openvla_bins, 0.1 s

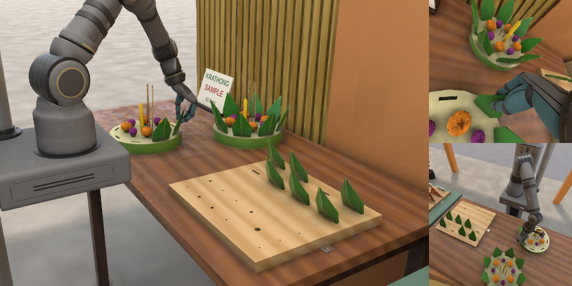R -103 -80 1426, -31 86 41, 94 35 -1, 2, tips 13 31 105, 18 46 106, 4 46 106. Base. Camera 507, 0 -93 -36

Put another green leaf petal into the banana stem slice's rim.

128 128 128 128 128 128 0 128 124 129 128 130 129 128 130 129 128 128 128
